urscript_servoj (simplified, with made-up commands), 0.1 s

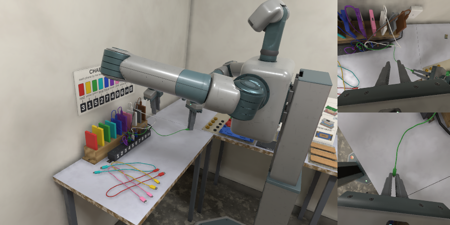R joints 72 55 -97 130 -110 72 24, 434 -223 65, 0 14 -99, 79 -61 -9, 11. L joints 102 24 -109 110 -90 52 -93, 570 -25 220, 12 -35 -93, -2 -94 35, 26. Torso joints 766. Base. Camera -51 961 733, 44 -80 -41, -86 -50 6
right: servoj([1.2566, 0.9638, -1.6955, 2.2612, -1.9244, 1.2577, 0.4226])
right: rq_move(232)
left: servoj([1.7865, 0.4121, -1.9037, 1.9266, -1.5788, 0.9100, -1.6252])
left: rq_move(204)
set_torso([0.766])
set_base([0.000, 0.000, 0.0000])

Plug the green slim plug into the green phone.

right: servoj([1.2411, 0.9807, -1.5820, 2.1245, -1.6611, 0.9851, 0.0277])
right: rq_move(255)
left: servoj([1.7218, 0.5182, -1.8832, 2.0228, -1.5582, 0.7989, -1.6543])
set_base([0.000, 0.000, 0.0005])
